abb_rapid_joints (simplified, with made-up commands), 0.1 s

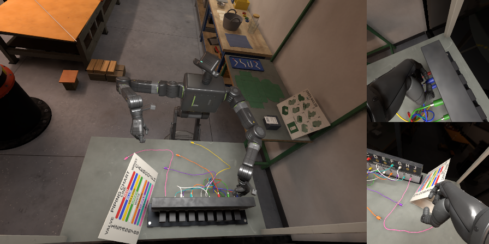R joints 112 95 -85 121 93 -72 46, 375 -371 1163, 7 36 -93, 98 -17 0, 15, tips 17 26 106, 17 68 108, 7 43 74, -10 40 66, -22 39 60. L joints 83 23 -77 57 59 -88 133, 667 201 995, 34 -41 -85, 0 -90 43, 5, tips 18 -30 106, 19 -56 108, 6 -44 74, -10 -40 66, -21 -40 59. Torso joints 336. Base. Camera 865 -301 2057, -56 14 -81, 3 99 15
T_ROB_R: MoveAbsJ [112.4,95.2,-85.0,121.5,93.4,-72.3,45.5], v10, fine, tool0;
T_ROB_R: g_MoveTo 14.5;
T_ROB_R: Set_thumb [17.0,26.1,106.2];
T_ROB_R: Set_index [17.3,68.0,108.0];
T_ROB_R: Set_middle [6.7,43.2,73.8];
T_ROB_R: Set_ring [-10.0,40.5,66.5];
T_ROB_R: Set_little [-21.6,38.7,59.8];
T_ROB_L: MoveAbsJ [83.3,23.0,-77.2,57.3,59.5,-87.9,133.2], v10, fine, tool0;
T_ROB_L: g_MoveTo 5.2;
T_ROB_L: Set_thumb [17.7,-29.8,106.1];
T_ROB_L: Set_index [19.0,-56.1,107.7];
T_ROB_L: Set_middle [6.3,-43.7,74.0];
T_ROB_L: Set_ring [-9.9,-40.1,65.8];
T_ROB_L: Set_little [-20.9,-39.5,59.4];
Set_torso [336.3];
Set_base [0.0,0.0,0.0];

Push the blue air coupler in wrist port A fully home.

T_ROB_R: MoveAbsJ [112.3,95.2,-85.0,121.4,93.5,-72.3,45.4], v10, fine, tool0;
T_ROB_R: g_MoveTo 14.8;
T_ROB_R: Set_thumb [17.0,26.0,106.2];
T_ROB_R: Set_index [17.4,68.6,107.7];
T_ROB_R: Set_middle [6.7,43.6,73.1];
T_ROB_R: Set_ring [-10.1,40.6,65.9];
T_ROB_R: Set_little [-21.4,38.6,59.7];
T_ROB_L: MoveAbsJ [83.4,22.9,-77.2,57.3,59.5,-87.9,133.3], v10, fine, tool0;
T_ROB_L: g_MoveTo 0.0;
T_ROB_L: Set_thumb [19.2,-45.0,99.5];
T_ROB_L: Set_index [21.5,-44.4,99.7];
T_ROB_L: Set_middle [6.3,-43.7,71.0];
T_ROB_L: Set_ring [-9.9,-40.1,62.8];
T_ROB_L: Set_little [-20.9,-39.5,56.4];
